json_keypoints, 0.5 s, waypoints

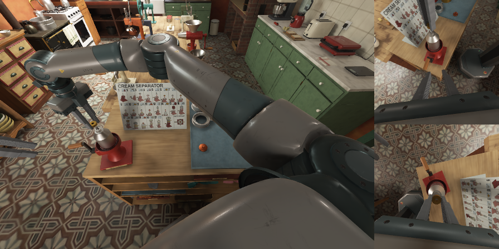R 669 103 1131, 0 0 -100, 64 -77 0, 28. L 649 317 1131, 4 -50 -86, -100 -8 0, 36. Base. Head -32 50. Camera 123 -36 1602, 54 -34 -77, -53 -85 0
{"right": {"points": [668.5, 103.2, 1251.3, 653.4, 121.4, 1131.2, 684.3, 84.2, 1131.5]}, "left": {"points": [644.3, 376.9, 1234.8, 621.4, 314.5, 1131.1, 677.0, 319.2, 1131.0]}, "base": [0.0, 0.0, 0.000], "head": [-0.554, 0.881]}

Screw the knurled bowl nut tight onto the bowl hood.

{"right": {"points": [668.7, 103.2, 1247.6, 662.9, 110.5, 1127.5, 675.7, 95.1, 1127.6]}, "left": {"points": [644.3, 376.2, 1235.0, 621.4, 313.8, 1131.3, 676.9, 318.5, 1131.2]}, "base": [-0.1, 0.1, 0.000], "head": [-0.553, 0.880]}
